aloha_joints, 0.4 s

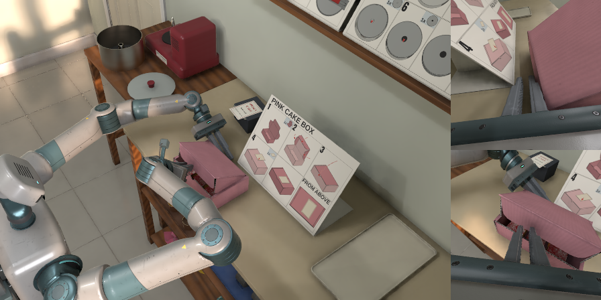R joints 113 27 -93 127 -118 72 81, 599 20 929, 67 34 -65, 46 -89 1, 14. L joints 86 26 -77 58 -47 66 -66, 782 32 852, 3 -87 -50, -100 -3 0, 14. Torso joints 455. Base. Camera 58 -981 2156, 40 57 -71, 82 -58 0
[1.494, 0.455, -1.341, 1.013, -0.816, 1.160, -1.149, 0.11, 1.964, 0.474, -1.615, 2.209, -2.062, 1.259, 1.414, 0.11, 0.455, 0.000, 0.000, 0.000]

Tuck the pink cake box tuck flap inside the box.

[1.494, 0.457, -1.341, 1.018, -0.817, 1.156, -1.147, 0.11, 1.933, 0.472, -1.627, 2.241, -2.107, 1.273, 1.449, 0.11, 0.455, 0.000, 0.000, 0.000]
